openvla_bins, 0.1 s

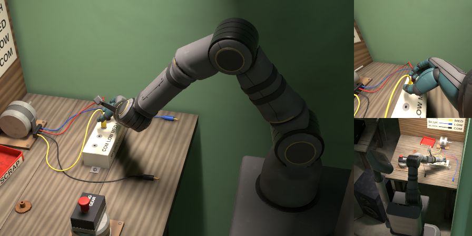R -195 -9 1412, -68 38 63, 33 -61 72, 25, tips 13 21 104, 17 58 106, 3 59 105. Base. Camera 960, 0 -78 -62

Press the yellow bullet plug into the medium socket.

127 128 127 122 137 112 82 128 128 128 128 128 128 128 128 128 128 128 128
